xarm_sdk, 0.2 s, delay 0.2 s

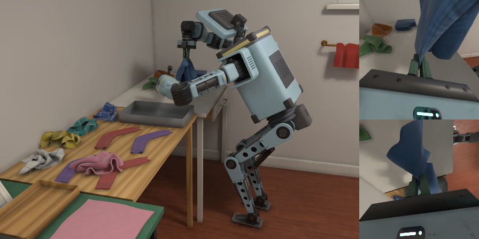R 476 36 1034, -1 20 -98, -100 -4 0, 8. L 506 105 900, 6 -96 -29, -97 2 -25, 6. Base. Camera -512 2043 1489, 43 -83 -36, -89 -45 -2
right.set_servo_cartesian([476.5, 36.1, 1033.7, -179.9, 11.7, -87.7])
right.set_gripper_position(59)
left.set_servo_cartesian([505.7, 105.4, 900.4, -139.1, -67.8, -129.7])
left.set_gripper_position(48)
base.move(0.0, 0.0, 0.0)

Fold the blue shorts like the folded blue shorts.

right.set_servo_cartesian([475.1, 36.0, 1032.1, -179.9, 11.7, -87.8])
right.set_gripper_position(45)
left.set_servo_cartesian([513.6, 106.6, 905.5, -131.3, -64.6, -138.2])
left.set_gripper_position(36)
base.move(-0.1, 0.0, 0.0)
